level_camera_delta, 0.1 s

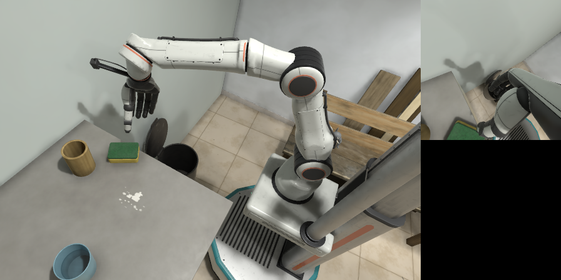R -198 683 601, -13 91 -40, -4 39 92, 96, tips 21 8 177, 30 125 178, 6 125 178, -18 126 173, -39 128 154. Camera 1654, 9 78 61, 99 -12 0

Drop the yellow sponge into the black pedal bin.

R491477459516496493501t500501500i500500500m500500500r500500500
